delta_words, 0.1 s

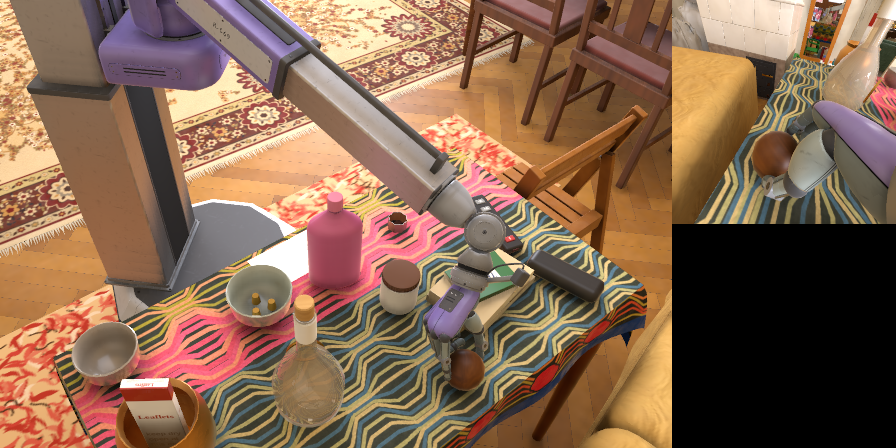R 221 914 539, 26 88 -41, -84 0 -54, 34, tips 15 8 122, 15 80 123, 7 34 82, -8 30 74, -17 31 65. Camera 959, 0 72 69, 100 -1 0

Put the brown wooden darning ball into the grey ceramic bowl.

R close 16t501519498i501484499m500499496r500499497l501499496
